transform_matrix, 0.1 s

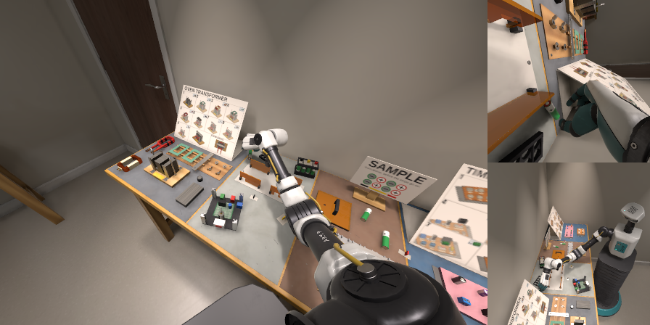R 660 -429 50, 52 -39 -76, 60 80 0, 18, tips 15 23 124, 15 70 126, 7 43 74, -10 40 66, -21 39 59. Base. Head -30 38. Camera 107 -48 566, 63 -39 -67, -50 -87 4
matrix: -0.609 0.603 0.515 0.660 0.460 0.798 -0.390 -0.429 -0.647 -0.001 -0.763 0.050; gripper: 0.018; thumb: 0.015 0.023 0.124; index: 0.015 0.070 0.126; middle: 0.007 0.043 0.074; ring: -0.010 0.040 0.066; little: -0.021 0.039 0.059
base: 0.000 0.000 0.000
head: -0.523 0.664

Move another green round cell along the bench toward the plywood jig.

matrix: -0.609 0.604 0.514 0.664 0.460 0.797 -0.390 -0.431 -0.646 -0.001 -0.764 0.041; little: -0.022 0.039 0.059
head: -0.522 0.664
